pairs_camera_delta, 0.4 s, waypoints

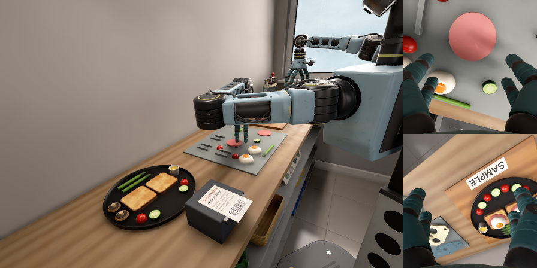R 549 -290 1069, 9 92 39, -93 21 -29, 112, tips 19 -66 131, 19 66 131, -19 66 131, -19 -66 131. L 186 3 856, 8 92 39, 23 -39 89, 93, tips 19 54 131, 19 -55 132, -19 -55 132, -19 55 131. Base. Camera 418, -8 -92 -39

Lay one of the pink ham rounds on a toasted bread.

R: position x=+1 y=+0 z=+0 rotation rx=+0.0 ry=+0.0 rz=+0.1 | L: position x=+141 y=-53 z=+101 rotation rx=+2.0 ry=+21.3 rz=+8.9 grip=+1 thumb thumb_x=+0 thumb_y=+0 thumb_z=+0 index index_x=+0 index_y=+0 index_z=+0 middle middle_x=+0 middle_y=+0 middle_z=+0 ring ring_x=+0 ring_y=+0 ring_z=+1 | base forward=+0 left=+0 turn_left=+0.0
